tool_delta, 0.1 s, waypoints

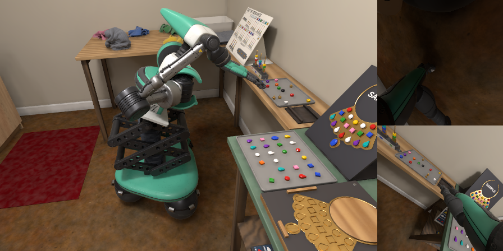R 159 413 857, -1 100 1, 99 0 13, 30, tips 55 104 74, 27 143 97, 5 153 102, -18 145 97, -40 123 85. L -112 1262 1656, -29 57 77, -59 -74 32, 96, tips 15 36 107, 22 -129 107, 3 -130 108, -13 -131 105, -31 -125 83. Base. Camera 1334, -2 55 84, 100 4 0

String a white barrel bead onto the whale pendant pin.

R500500500500499500499t500500500i500500500m500500499r500500500l500501499 L498508495502501499500t500500500i479502498m519502500r500500500l500500500 B500500500
